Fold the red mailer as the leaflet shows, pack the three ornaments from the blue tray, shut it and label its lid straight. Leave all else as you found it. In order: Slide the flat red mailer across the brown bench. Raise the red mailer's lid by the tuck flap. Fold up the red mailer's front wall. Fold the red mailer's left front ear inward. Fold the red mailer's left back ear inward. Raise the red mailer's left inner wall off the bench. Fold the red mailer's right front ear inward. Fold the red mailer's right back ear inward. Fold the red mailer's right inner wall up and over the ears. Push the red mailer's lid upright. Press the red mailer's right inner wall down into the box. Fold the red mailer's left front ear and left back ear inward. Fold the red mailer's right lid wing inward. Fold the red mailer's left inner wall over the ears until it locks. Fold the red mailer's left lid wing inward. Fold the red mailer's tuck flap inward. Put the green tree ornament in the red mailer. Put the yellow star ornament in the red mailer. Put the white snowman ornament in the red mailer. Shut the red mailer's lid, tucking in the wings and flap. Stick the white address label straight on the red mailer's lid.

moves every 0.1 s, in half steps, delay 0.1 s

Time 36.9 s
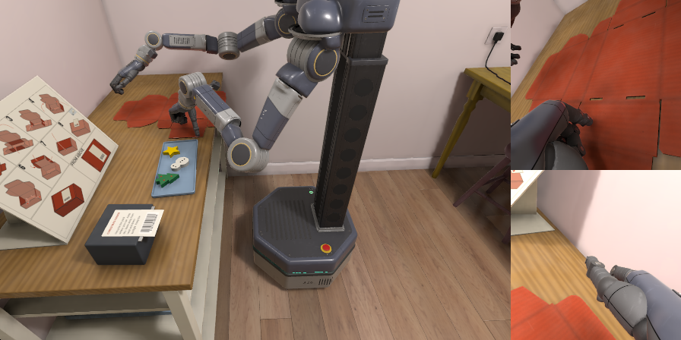C539 R370618520491598480412483455000t564595579i523581605m505584611r487578606l469569591e471584563 L434636481500600501568501426072t515513623i515395624m506456575r490460566l479461560e495613403

L518512499e509504495
L531512498
L542514498i501500500
L548514498t507504500
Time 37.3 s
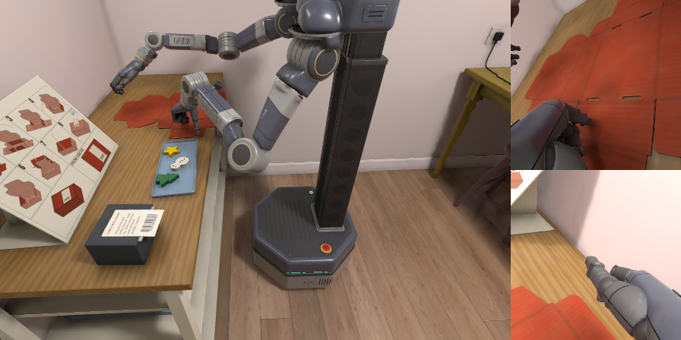C539 R370619520491598480412483455000t564595579i523581605m505584611r487578606l469569591e471584563 L437635481499600500567500426069t508509623i514394624m506456575r490460566l479461560e497614402

L550514500501500499500t510504499i501500500
L550512500t512504499
L550512500t512505499i502500500
L548512501t512505499i503500500
